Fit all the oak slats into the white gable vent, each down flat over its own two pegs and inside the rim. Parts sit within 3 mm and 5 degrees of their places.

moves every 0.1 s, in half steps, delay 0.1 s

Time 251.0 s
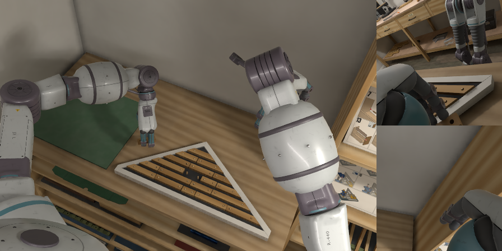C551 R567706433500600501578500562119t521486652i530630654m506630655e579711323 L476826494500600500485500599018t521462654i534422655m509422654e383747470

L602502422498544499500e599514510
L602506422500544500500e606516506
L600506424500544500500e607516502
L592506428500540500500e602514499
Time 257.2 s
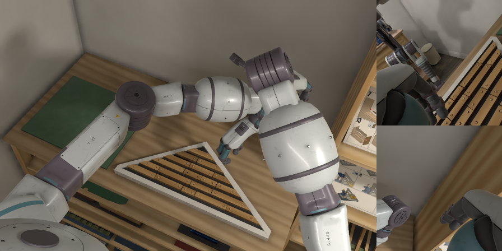C551 R567705433500600501578499562119t521486652i530630654m506630655e578710323 L549803466500600500578500563025t521465654i534419655m509419655e468732456

done
